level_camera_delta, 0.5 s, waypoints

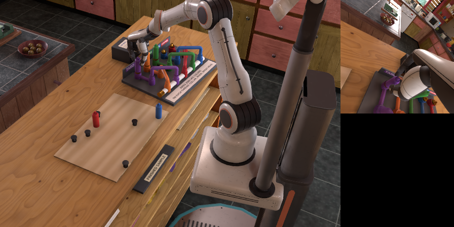R -104 1116 1669, 0 100 1, -73 0 69, 17, tips 23 40 176, 22 92 178, 10 63 100, -14 59 89, -31 57 81. Base. Camera 1234, 3 65 76, 100 -5 0

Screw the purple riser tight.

R500500500500500500483t499511499i501490498m499499506r500499504l500498503 B500500500
